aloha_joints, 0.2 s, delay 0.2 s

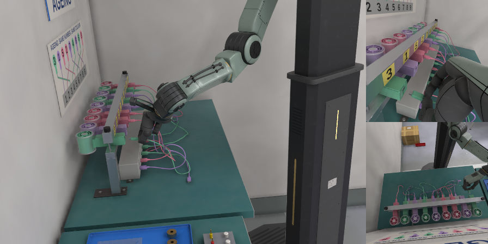R joints -102 30 53 -46 -96 142, 138 591 160, 28 35 -89, 85 -52 6, 0, tips 22 46 128, 25 65 131, 8 54 77, -14 51 68. Torso joints 841. Base. Camera -986 1089 713, 80 -47 -38, -53 -84 -7
[-1.780, 0.528, 0.932, -0.798, -1.678, 2.474, 0.00, 0.022, 0.046, 0.128, 0.025, 0.065, 0.131, 0.008, 0.054, 0.077, -0.014, 0.051, 0.068, 0.841, 0.000, 0.000, 0.000]

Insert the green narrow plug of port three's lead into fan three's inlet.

[-1.751, 0.662, 0.754, -0.736, -1.750, 2.400, 0.00, 0.023, 0.049, 0.126, 0.026, 0.061, 0.129, 0.008, 0.053, 0.078, -0.014, 0.051, 0.069, 0.841, 0.000, 0.000, 0.000]
